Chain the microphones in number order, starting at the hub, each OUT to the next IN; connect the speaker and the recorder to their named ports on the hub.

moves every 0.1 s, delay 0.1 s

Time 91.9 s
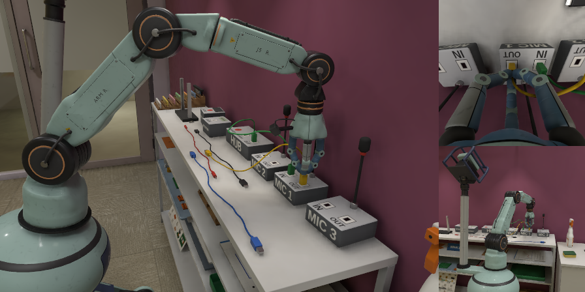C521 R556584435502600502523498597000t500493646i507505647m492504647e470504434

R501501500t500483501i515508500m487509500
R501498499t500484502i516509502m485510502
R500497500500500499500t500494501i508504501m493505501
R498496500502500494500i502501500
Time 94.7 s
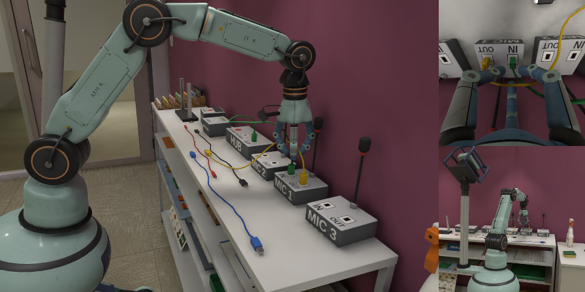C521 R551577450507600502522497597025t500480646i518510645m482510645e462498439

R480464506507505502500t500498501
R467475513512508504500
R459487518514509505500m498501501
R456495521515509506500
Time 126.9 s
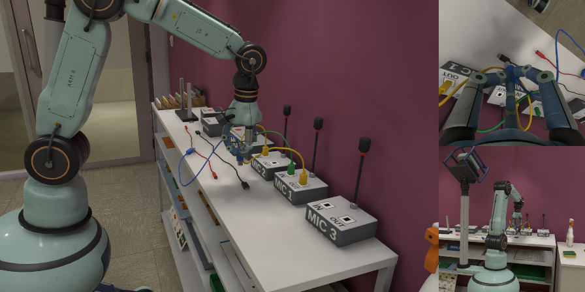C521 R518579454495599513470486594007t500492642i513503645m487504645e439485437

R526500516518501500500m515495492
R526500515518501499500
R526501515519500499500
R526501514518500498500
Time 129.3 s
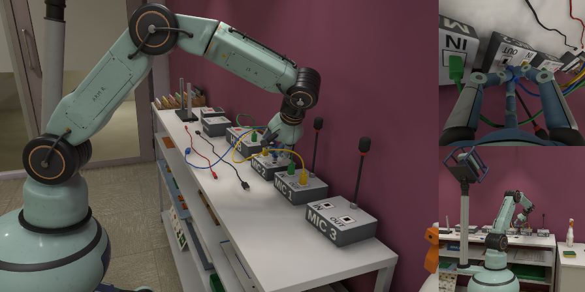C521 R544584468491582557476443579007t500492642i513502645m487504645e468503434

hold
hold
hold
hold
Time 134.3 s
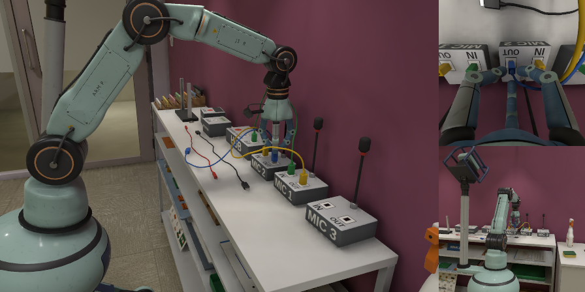C521 R543582470504600505520494598020t500482646i516509646m484510646e460497445

Rt500505500i496498500m504498500
Rt500505500i496498500m504498500
Rt500505500i496498500m504498500
Rt500505500i496498500m504497500
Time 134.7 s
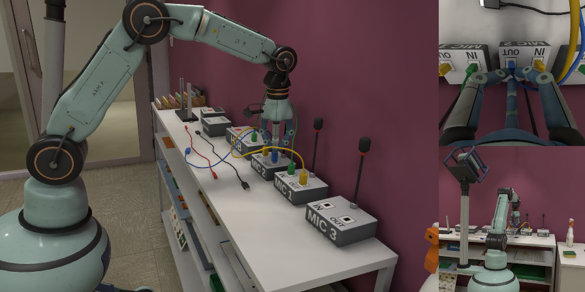C521 R543582470504600505520494598010t500488647i512507647m488507646e460497445

Rt500505500i496497500m504497500
R501501500t500501500i495497500m504497500
R501506500t500499500i495497500m504498500
R500512499i499499499m505498500
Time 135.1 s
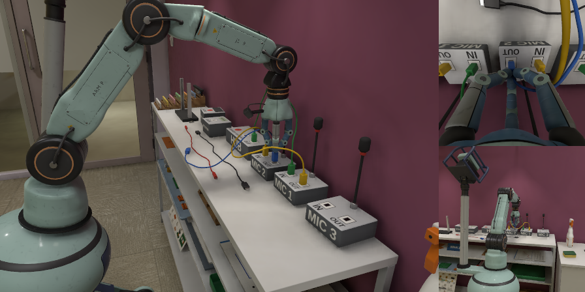C521 R543582470504600505520494598003t500491647i508506648m492504647e460497445

R500515499t500507497i493495496m507497496
R500518500t500516492i485491490m517491488
R500520500t500523487i477486482m525485479
R501522500t500523486i475485481m526484478
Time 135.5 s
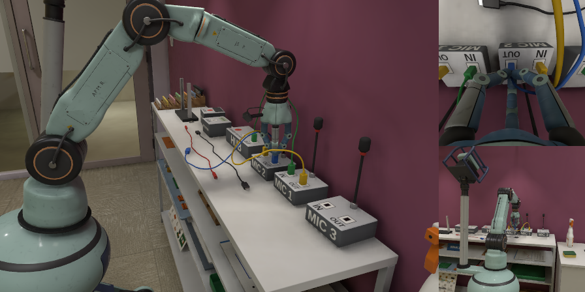C521 R543585470505600505520494598001t500491647i506505645m492506647e460498445

R501522501
Ri476484481
hold
hold
R502522501
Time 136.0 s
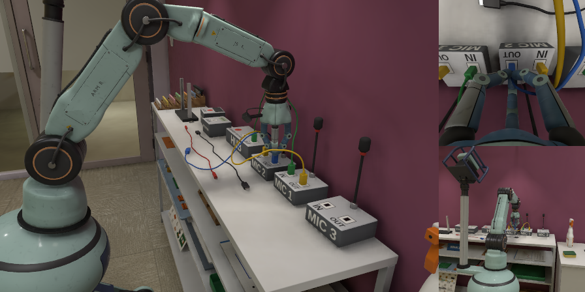C521 R543585470506600505520494598001t500492646i505505645m492506647e460498445

hold
hold
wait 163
R502517501t500525484i473482477m530481474
R502511501t500528481i470480472m533479469
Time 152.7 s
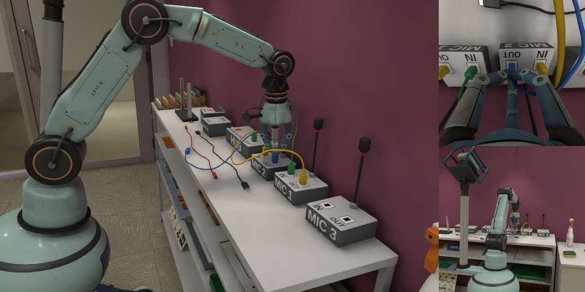C521 R543585470506600505520494598001t500492646i505505645m492506647e460498445

R502506501t500519487i479486482m525484479
R501501501t500501496i498497496m505496493
R501500501t500487500i513506501m490504499
R501499500t500486501i516508502m487506500
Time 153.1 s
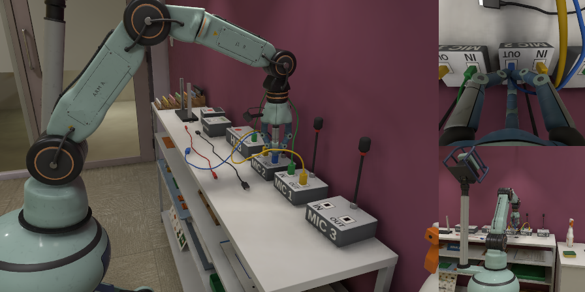C521 R543585470504600505520494598003t500489645i506504644m492505646e460498445

R500498499t500486502i516509503m486507502
R499497499t500496501i506503502m494503502
R496491493m499501501
R493483485t500502500i498499500
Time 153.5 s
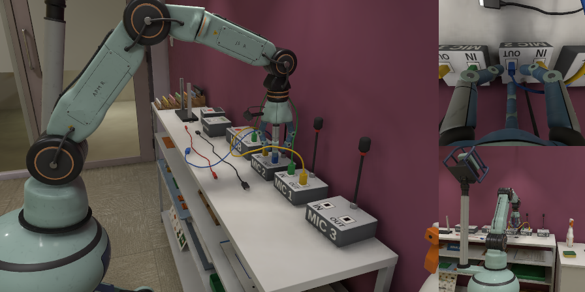C521 R543583469504600505520494598031t500476647i521512647m479512647e460498445

R489475477m502500500
R485471474501501499500
R479474479507504498500
R472480489512507497500
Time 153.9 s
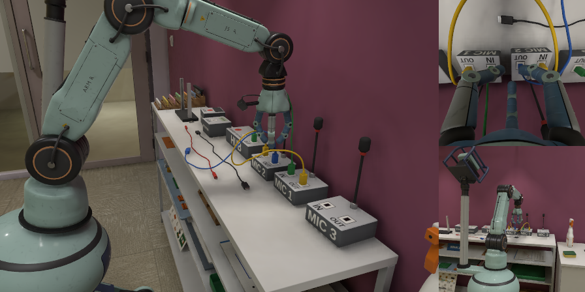C521 R538572460505600508521491597028t500478647i519511647m481511647e453492441

R468488501515508497500
R467492511515508497500
R469490517515508498500
R472486520516508498500
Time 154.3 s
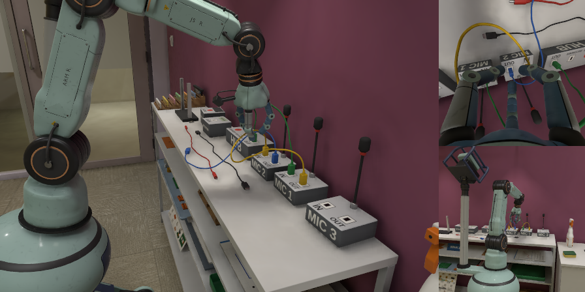C521 R524567462513595528531469590028t500478647i519511647m481511647e435484436

R474482521517508499500
R476480521516508499500
R478481522516507499500
R477482523517506500500
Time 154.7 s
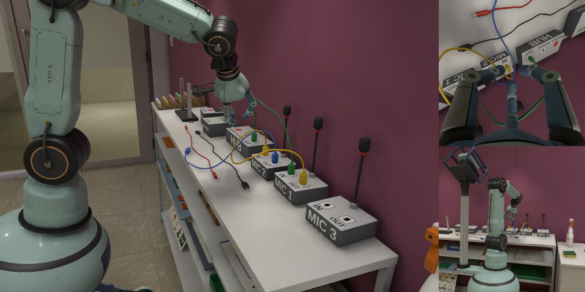C521 R513559472520585548540448575028t500478647i519511647m481511647e420480435

R475486522517506501500
R474491522516506501500
R477496518513505500500
R483499512510503500500
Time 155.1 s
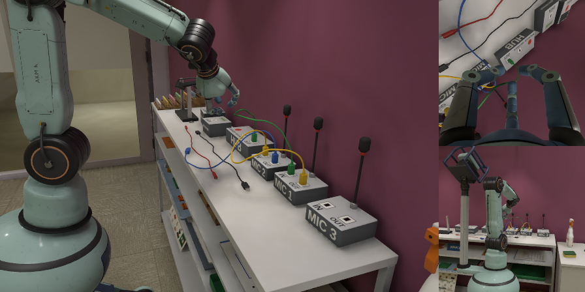C521 R502553483526572565547432557028t500478647i519511647m481511647e407478433

R491501506506501501500
R496501503
R499500502501500500500
hold
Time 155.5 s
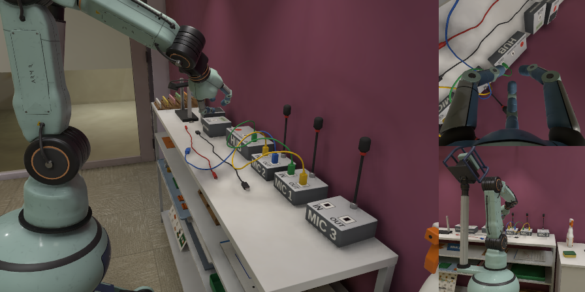C521 R499553485527567570548428551028t500478647i519511647m481511647e403478432

hold
hold
hold
hold
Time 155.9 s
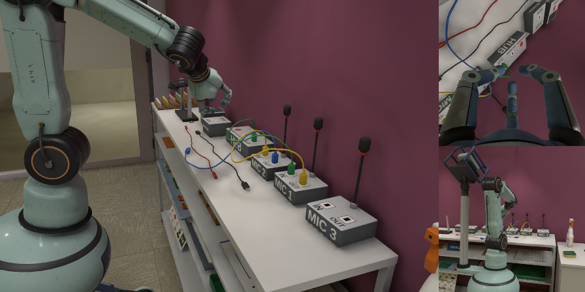C521 R499553485527566570548428550028t500478647i519511647m481511647e402478432

B498500500
B489500500
B474500500
B464500500
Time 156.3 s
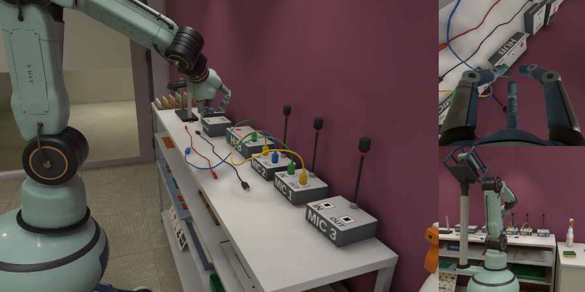C521 R497554485527567570548428550028t500478647i519511647m481511647e401478432

B464500500
B476500500
hold
R504502501
